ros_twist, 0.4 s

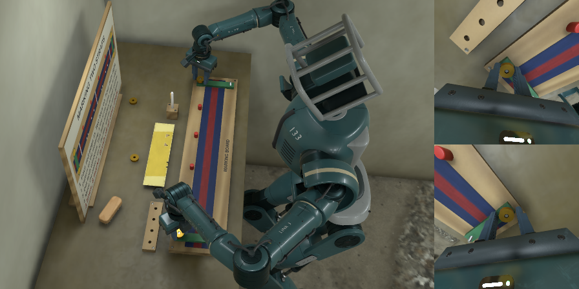R 392 -444 847, 0 0 -100, 86 -51 0, 38. L 443 225 847, 0 0 -100, -82 -57 0, 27. Base. Camera 398 1006 2262, -4 -62 -78, -100 0 5

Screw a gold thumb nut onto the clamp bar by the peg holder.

right_twist: {linear: {x: 0.000, y: 0.000, z: 0.000}, angular: {x: 0.00, y: 0.00, z: 2.05}}
right_gripper: {position: 0.038}
left_twist: {linear: {x: 0.001, y: 0.000, z: -0.001}, angular: {x: 0.00, y: -0.01, z: -2.05}}
left_gripper: {position: 0.016}
cmd_vel: {linear: {x: 0.000, y: 0.000}, angular: {z: 0.000}}
